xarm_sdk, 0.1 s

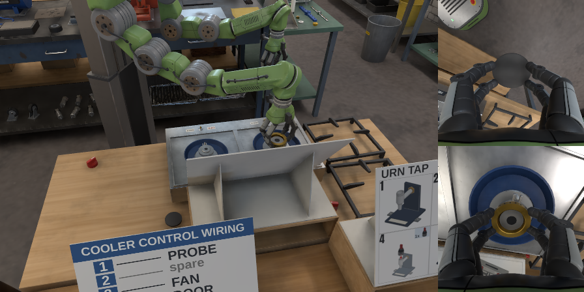R 676 -191 135, 0 0 -100, 70 71 0, 53, tips 19 -34 146, 18 35 146, -18 36 146, -18 -35 146. L 551 267 164, 0 -1 -100, 51 86 0, 49, tips 19 32 146, 18 -33 147, -18 -32 147, -18 35 146. Base. Camera 793 -1088 880, -27 70 -66, 94 35 -1
right.set_servo_cartesian([676.5, -191.3, 134.6, 179.8, 0.2, 135.6])
right.set_gripper_position(359)
right.move_thumb(19.0, -33.9, 146.4)
right.move_index(18.4, 35.3, 146.4)
right.move_middle(-18.4, 35.5, 146.5)
right.move_ring(-18.4, -35.2, 146.2)
left.set_servo_cartesian([551.3, 267.3, 163.7, -179.7, 0.4, 149.6])
left.set_gripper_position(332)
left.move_thumb(19.0, 32.2, 146.0)
left.move_index(18.4, -33.0, 146.7)
left.move_middle(-18.4, -32.3, 146.6)
left.move_ring(-18.4, 34.5, 146.5)
base.move(0.0, 0.0, 0.0)

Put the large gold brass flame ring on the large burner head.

right.set_servo_cartesian([676.4, -191.4, 134.4, 179.8, 0.2, 135.6])
right.set_gripper_position(261)
right.move_thumb(18.6, -16.3, 142.0)
right.move_index(18.4, 9.2, 139.7)
right.move_middle(-18.4, 9.6, 139.8)
right.move_ring(-18.4, -10.8, 140.5)
left.set_servo_cartesian([551.0, 267.0, 164.8, -179.8, 0.4, 149.6])
left.set_gripper_position(232)
left.move_thumb(18.0, 16.2, 142.0)
left.move_index(18.4, -7.2, 139.4)
left.move_middle(-18.4, -7.4, 139.4)
left.move_ring(-18.4, 8.5, 139.5)
base.move(-0.1, 0.0, 0.0)
